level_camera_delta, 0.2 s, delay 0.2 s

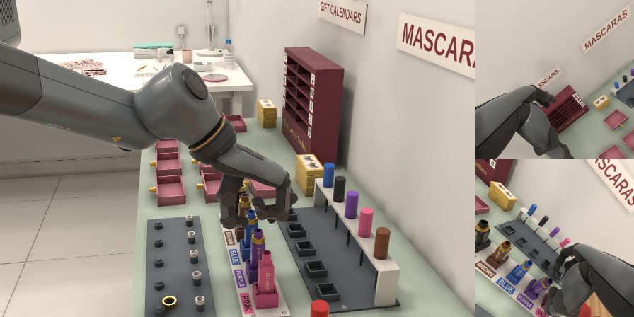R 30 357 595, 4 99 -9, 98 -2 18, 16, tips 17 24 107, 26 68 109, 6 44 75, -13 40 67. L -25 56 1043, 0 100 0, -99 0 -12, 96, tips 17 13 122, 29 -106 123, 6 -107 125, -18 -107 121. Base. Camera 448, 0 39 92, 100 0 0

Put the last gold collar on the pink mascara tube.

R455476477503535501499t500500500i499500500m500500500r500500500 L500500500500500500500 B500500500
